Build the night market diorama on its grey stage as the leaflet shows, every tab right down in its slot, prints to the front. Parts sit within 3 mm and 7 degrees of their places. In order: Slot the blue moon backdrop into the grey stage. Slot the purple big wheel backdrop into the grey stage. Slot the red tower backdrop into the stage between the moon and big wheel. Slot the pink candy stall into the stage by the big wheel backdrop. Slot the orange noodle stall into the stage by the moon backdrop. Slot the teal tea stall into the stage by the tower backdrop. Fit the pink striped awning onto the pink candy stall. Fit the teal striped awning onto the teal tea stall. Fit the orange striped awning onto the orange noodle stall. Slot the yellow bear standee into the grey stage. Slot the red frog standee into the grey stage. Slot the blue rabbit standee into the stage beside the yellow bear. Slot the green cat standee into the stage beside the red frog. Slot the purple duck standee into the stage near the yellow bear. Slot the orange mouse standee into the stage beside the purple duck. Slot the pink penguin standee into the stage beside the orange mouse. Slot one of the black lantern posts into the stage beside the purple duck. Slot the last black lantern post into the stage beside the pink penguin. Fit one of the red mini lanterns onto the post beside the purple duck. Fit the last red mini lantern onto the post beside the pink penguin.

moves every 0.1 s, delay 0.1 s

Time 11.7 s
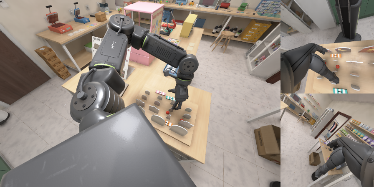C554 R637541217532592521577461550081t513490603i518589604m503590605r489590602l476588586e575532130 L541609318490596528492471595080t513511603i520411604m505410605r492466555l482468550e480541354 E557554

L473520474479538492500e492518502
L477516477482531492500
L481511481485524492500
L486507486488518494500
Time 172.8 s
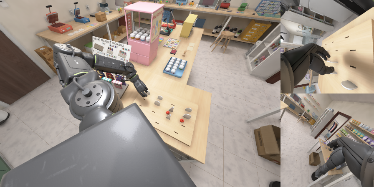C554 R637541217532592521577461550081t513490603i518589604m503590605r489590602l476588586e576531130 L510634348549587507477506597030t512482605i520439605m505440606r492466555l482468550e433556343 E557554

L544502485503543496500
L542504486503542496500
L539507487503539496500
L530510489502530497500
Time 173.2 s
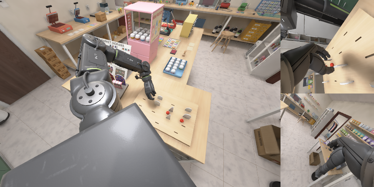C554 R637541217532592521577461550081t513490603i518589604m503590605r489590602l476588586e575531130 L524635342551585485525502597030t512482605i520439605m505440606r492466555l482468550e456555353 E557554

L519511493501520498500
L509510496501511499500
L503508498
L500505499501502499500
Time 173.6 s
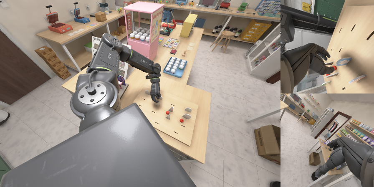C554 R637541217532592521577461550081t513490603i518589604m503590605r489590602l476588586e575531130 L530639340548584474547501589030t512482605i520439605m505440606r492466555l482468550e466557354 E557554

hold
hold
L500500500500500500500
hold
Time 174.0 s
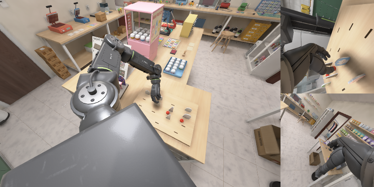C554 R637541217532592521577461550081t513490603i518589604m503590605r489590602l476588586e575531130 L530640340548584474547500588030t512482605i520439605m505440606r492466555l482468550e466557355 E557554

hold
hold
L499504499t500494500i500505500m501506500
L499509499
L499514499t500494500i500506500m500506500
